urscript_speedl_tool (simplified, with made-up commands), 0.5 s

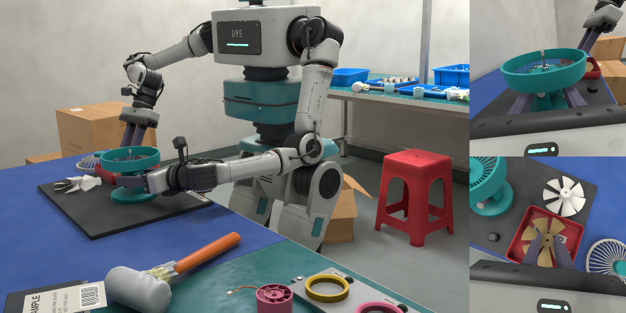R -349 410 1447, -32 88 -36, -76 0 66, 30. L -294 400 1256, -79 16 60, 60 0 80, 59. Base. Camera 463, -1 27 96, 100 5 0

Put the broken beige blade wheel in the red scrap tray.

right: speedl(in_tool([-0.005, 0.000, 0.008, 0.00, 0.00, 0.00]), a=5)
right: rq_move(164)
left: speedl(in_tool([0.000, 0.000, 0.000, 0.00, 0.00, 0.00]), a=5)
left: rq_move(157)
set_base([0.000, 0.000, 0.000])
